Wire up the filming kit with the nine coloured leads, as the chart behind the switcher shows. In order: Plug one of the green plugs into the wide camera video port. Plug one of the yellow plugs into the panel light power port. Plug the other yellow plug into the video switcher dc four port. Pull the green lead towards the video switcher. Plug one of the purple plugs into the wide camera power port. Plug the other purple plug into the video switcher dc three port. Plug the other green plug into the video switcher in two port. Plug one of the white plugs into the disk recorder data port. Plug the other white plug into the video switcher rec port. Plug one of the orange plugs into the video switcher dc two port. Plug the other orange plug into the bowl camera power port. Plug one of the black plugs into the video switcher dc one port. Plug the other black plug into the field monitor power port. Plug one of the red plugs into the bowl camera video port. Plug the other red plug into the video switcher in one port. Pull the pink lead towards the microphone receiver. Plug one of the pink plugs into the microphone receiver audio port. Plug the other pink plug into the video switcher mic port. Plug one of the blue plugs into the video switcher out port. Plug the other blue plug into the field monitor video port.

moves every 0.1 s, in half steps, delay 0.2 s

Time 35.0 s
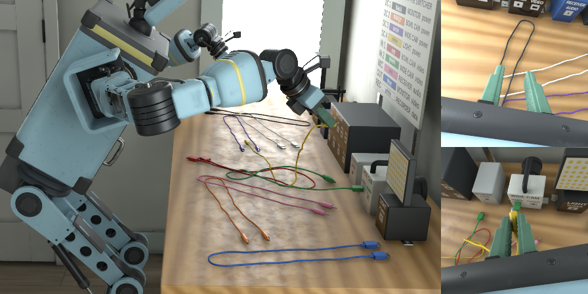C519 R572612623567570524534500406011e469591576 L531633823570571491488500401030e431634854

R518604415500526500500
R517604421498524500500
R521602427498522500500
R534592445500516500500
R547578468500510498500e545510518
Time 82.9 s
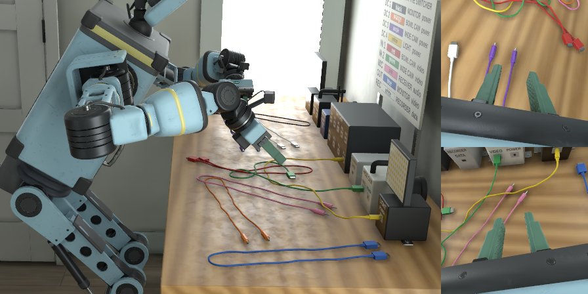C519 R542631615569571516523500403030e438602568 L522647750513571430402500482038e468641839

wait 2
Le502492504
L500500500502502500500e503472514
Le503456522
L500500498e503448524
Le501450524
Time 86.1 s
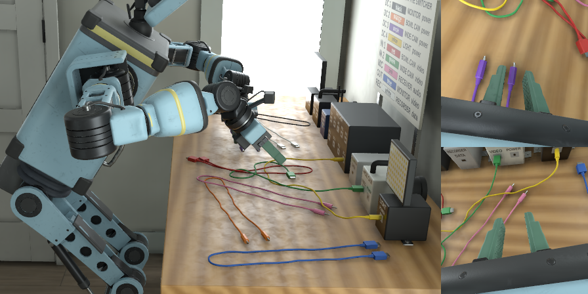C519 R542631615569571516523500403030e438602568 L526663735511571431401500484026e483616839

L500502500
hold
hold
L500502500
L500508500
L500512500
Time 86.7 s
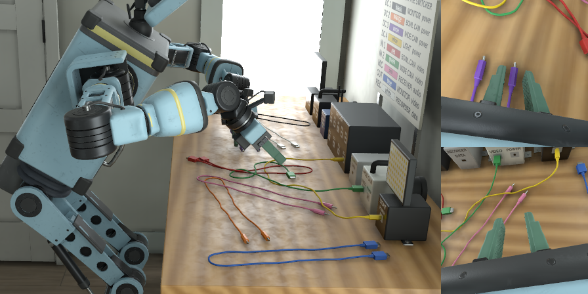C519 R542631615569571516523500403030e438602568 L526664734512571431401500484026e484617839

L500512500
L500512500
L500512500
L500500500
hold
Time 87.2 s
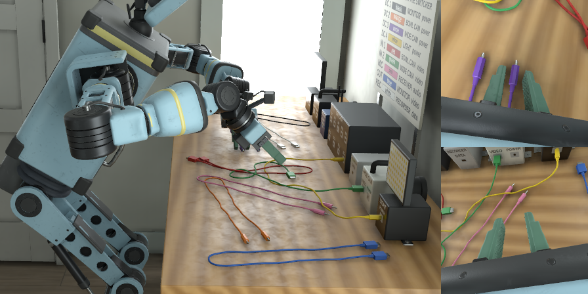C519 R541631615569571516523500403030e438602568 L526667734512571430401500484026e483618838

hold
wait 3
L500500500500500500474
hold
hold
hold
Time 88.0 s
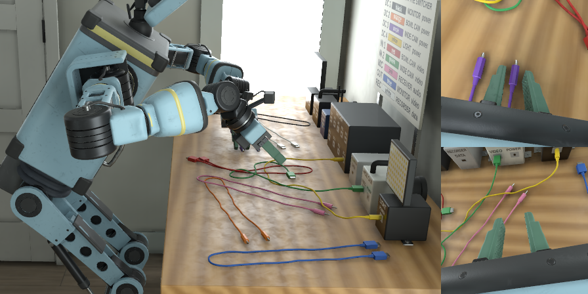C519 R542631615569571516523500403030e438602568 L526667734512571431401500484019e483618838

L500500500500500502500
hold
hold
L500484506
L498466512
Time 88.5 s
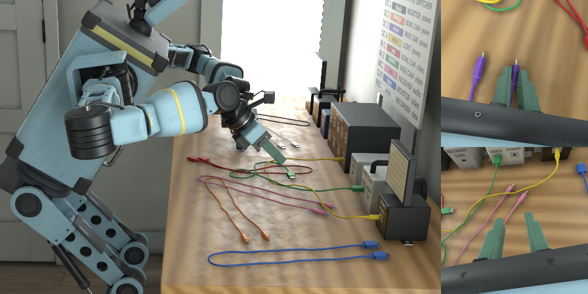C519 R542631615569571516523500403030e438602568 L526667734511571431401499484010e484618838

L497442520
L501424524500496498500
L513402523500484500500
L529384515502468500500e498438510
L544378506502456500500e510430496
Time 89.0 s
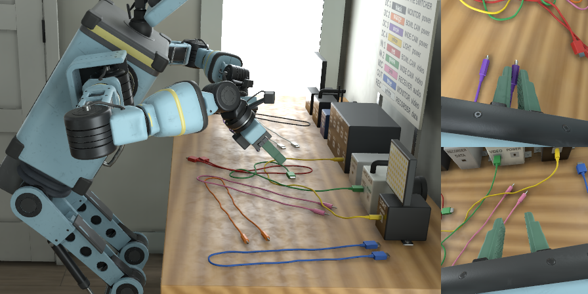C519 R542631615569571516523500403030e438602568 L526655738512571431402500482010e481613842

L552380498500446500500e521434483
L562388497500436500500e529432473
L570402499500428500500
L572426499500424500500
L574454499500420500500
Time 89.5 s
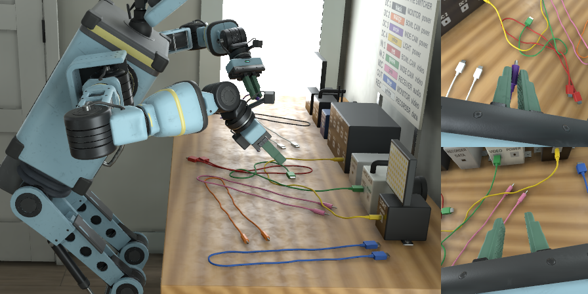C519 R541631615569571516523500403030e438603568 L537624740540571443418500443010e484596840

L576482499498418500500e553456422
L574506501498418500500
L570524503500418500500
L566536503500418502500
L562534503500422502500
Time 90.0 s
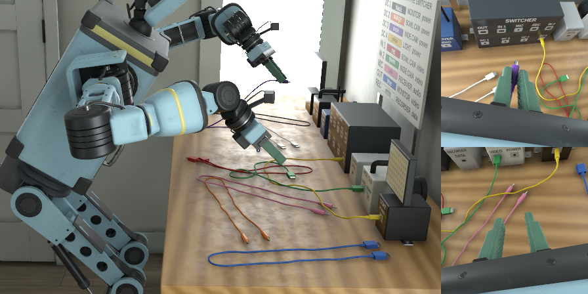C519 R542631615569571516523500403030e438602568 L559613741570571489484500401010e500583816

L556528502502428500500
L546522502502438500500e526500405
L536518502500448500500
L528512501500462500500
L520510501500472502500
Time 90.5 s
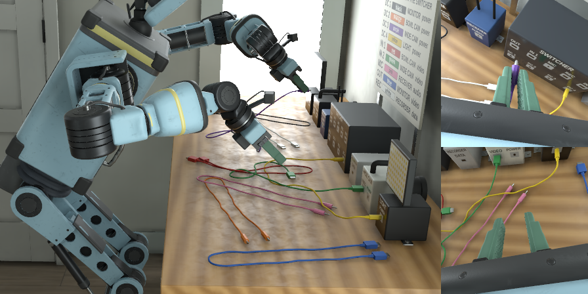C519 R542631615569571516523500403030e438602568 L573619741562570534547500412010e509583791

L510506500500486500500
L504504500500496500500
hold
L500500500
hold
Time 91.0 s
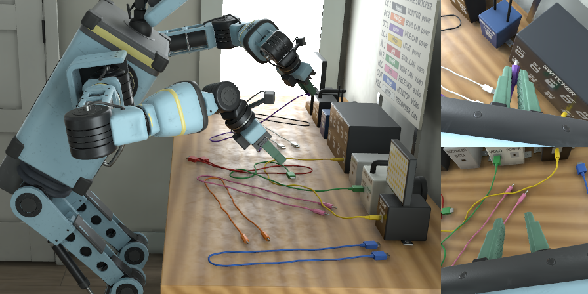C519 R542631615569571516523500403030e438602568 L577620742556570544562500422010e510584784

B500499493
B501497482
B502494468
B503492456
B503490446
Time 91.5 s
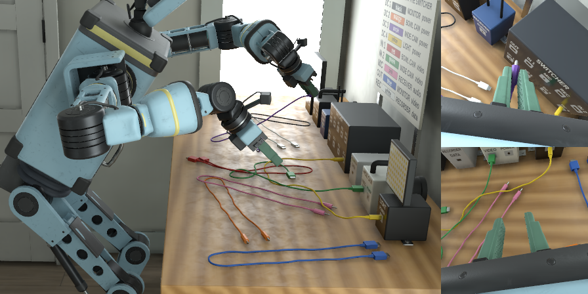C519 R538631610570571513519500402030e435602567 L578620736557571542559500419010e512584782

B503489437
L498500500 B504488431
B504487426
B504486423
B504486424
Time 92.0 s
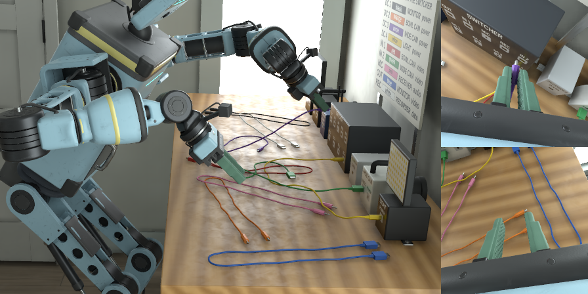C519 R514631579571571498497500400030e406602560 L581620692565571528540500408010e526584754

B504487426
B504488432
B503489440
B503491449
B502493459
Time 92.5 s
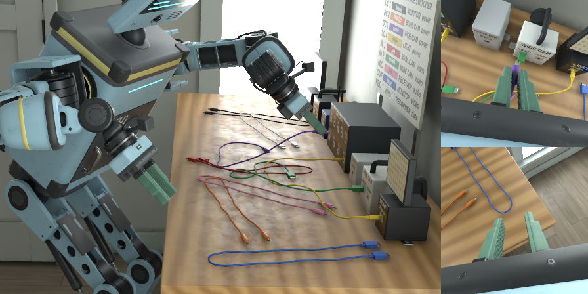C519 R473631548567571477468500405030e360602562 L570620637570571508511500401010e535584708

B501495472
B501497485
hold
hold
hold
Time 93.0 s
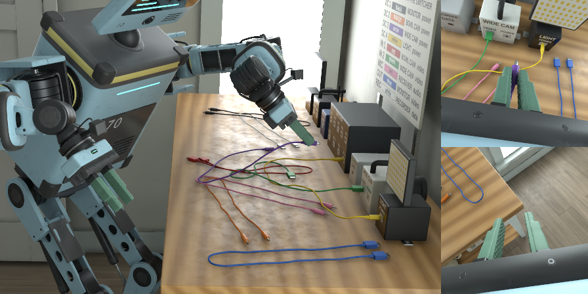C519 R458631541565571471459500409030e347602565 L562620621571571502502500400010e535584695

hold
hold
hold
hold
L506514501
L514532503
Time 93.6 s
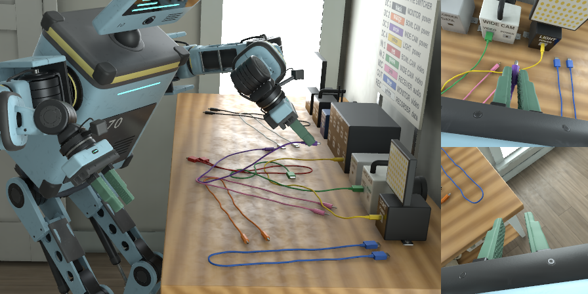C519 R458631541565571471460500409030e347602565 L563620621571571502502500400010e535584695

L525554505
L533570506
L543592507498498501500
L551604506
L557596505
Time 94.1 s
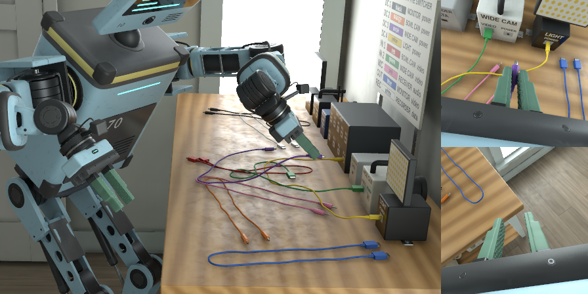C519 R458631541565571471460500409030e347602565 L568631622571571502502500400010e537590696

L558578504500500500500
L553556503
L544540501
L532524500
L520516501
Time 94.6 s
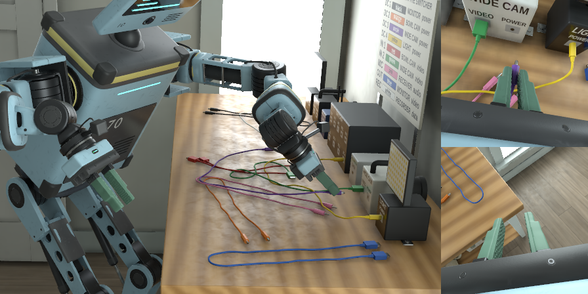C519 R458631541565571471460500409030e347602565 L582654624570571502503500400010e539603697

L510508500
hold
hold
hold
L511498505
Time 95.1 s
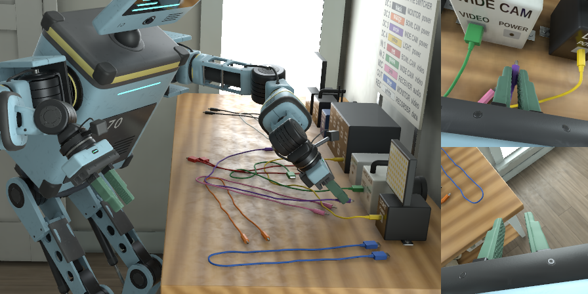C519 R458631541565571471460500409030e347602565 L587658624571571502503500400010e538605697

L521496512
L526496516500498500500
L526496513
L521496510
L516498506
hold
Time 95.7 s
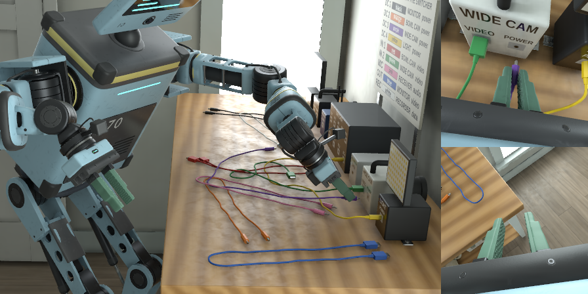C519 R458631541565571471460500409030e347602565 L592657627571571503504500400010e540605699

hold
hold
L506498501
L511498502
L513498501498500501500
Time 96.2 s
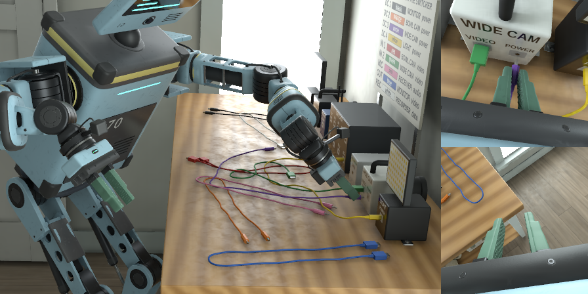C519 R458631541565571471460500409030e347602565 L594657628571571503504500400010e540605700

L512500499
L513500501
L510500500
L510500500
hold
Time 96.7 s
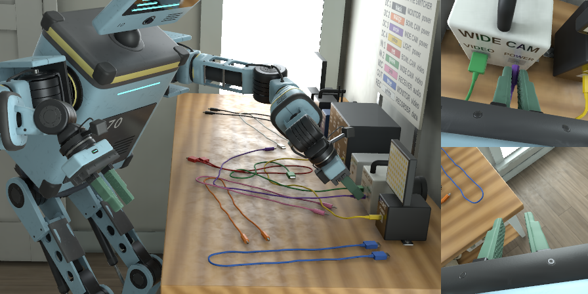C519 R458631541565571471460500409030e347602565 L597656628570571502504500400010e540605699

hold
hold
L512500499
L517502500
L522502500
L524502500
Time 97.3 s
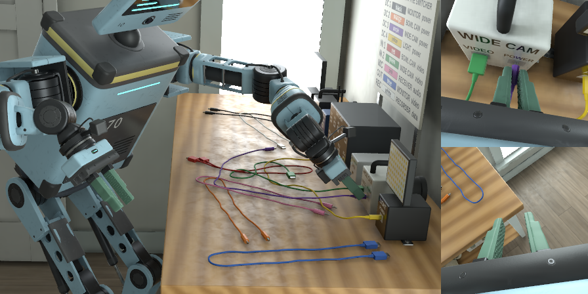C519 R458631541565571471460500409030e347602565 L598656628570572503504500400010e540605699

L522502500
hold
L513500501
L506500501
L500500500
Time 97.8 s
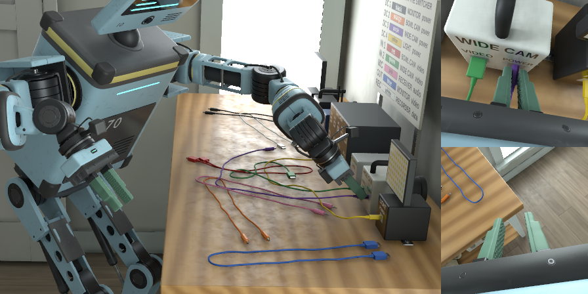C519 R458631541565570471460500409030e347602565 L599656628569572503504500400010e539606698

L498500501
L497500499
hold
hold
L497500499500500500512
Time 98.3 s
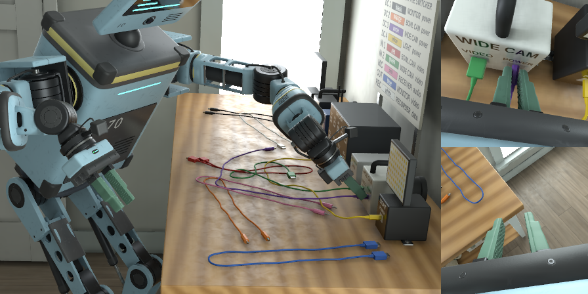C519 R458631541565571471460500409030e347602565 L599656628570571502504499400010e540606699

hold
hold
hold
L494494502
L484482501
L468464503e506470508
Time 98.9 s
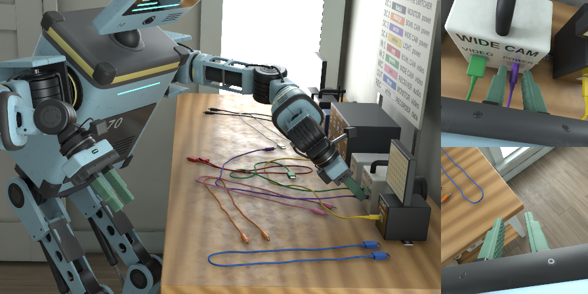C519 R458631541565571471460500409030e347602565 L598656628570571502504500400022e540605700

L454446507500502500500
L453436530502510499515
L464434561502518499500
L474436589500524500500
L480448608500530500500
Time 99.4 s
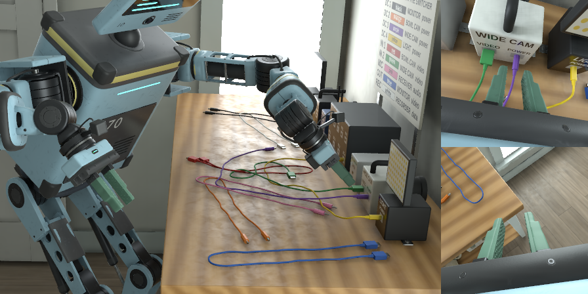C519 R458631541565571471460500409030e347602565 L589646630571571500501500400026e542598705

L481468620500536500500
L482484626500538500500
Re500502500 L482494629500538500500e483502677
L481498627502538499500
L478500627502536499500
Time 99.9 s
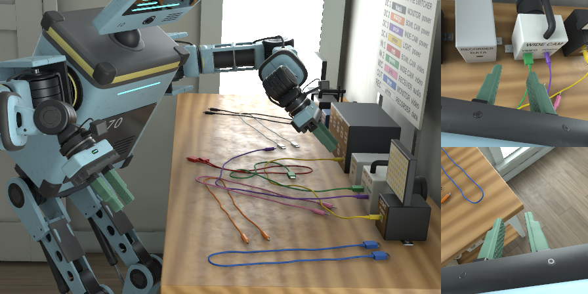C519 R458631541565571471460500409030e347602565 L582635662567571478469499405037e547592754

L479500628502536499500
L479500628501538502500
L479500628501538502500
L479502624502534499500
L481508610502532499500
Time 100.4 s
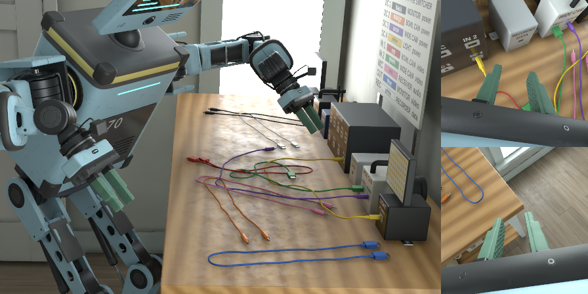C519 R458631541565571471460500409030e347603565 L575635696555571456439499421037e525600797

L484512593502528499500
L489514576502522499500e421526544
L490512560500518500500e442524528
L492510542501512502500
L497506527503508501500
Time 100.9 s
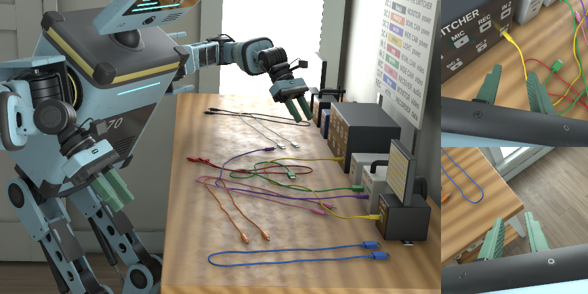C519 R458631541565571471460500409030e347603565 L570637720544571445422500438037e503606813

L498502511
hold
L500502500500500500500
hold
hold
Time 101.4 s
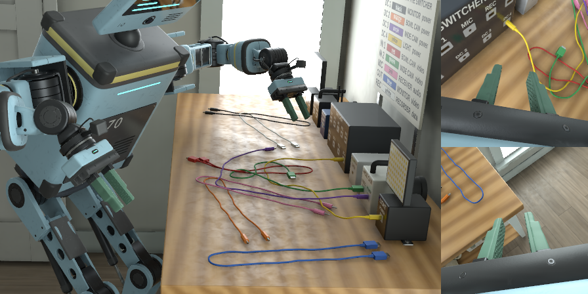C519 R458631541565571471460500409030e347602565 L568638726540571442418500443037e497608815

B499499502
B498494509
B495486519
B493478530
B491472538
